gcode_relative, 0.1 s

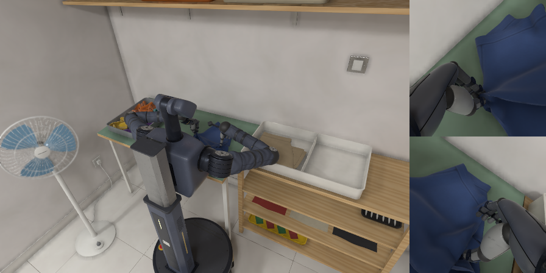R 511 22 820, -4 22 -97, 98 18 0, 73, tips 15 3 125, 21 91 125, 4 91 125, -13 91 122, -28 91 108. L 509 243 818, 2 0 -100, -100 2 -2, 0, tips 15 -36 124, 21 -50 126, 5 -48 125, -13 -47 122, -27 -49 109. Base. Camera -640 -687 1880, 64 48 -60, 54 -84 -9

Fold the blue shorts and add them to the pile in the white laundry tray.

T1 G91 G1 X0.5 Y-5.5 Z0.8 A-1.8 B-0.9 C-0.7 S72.7
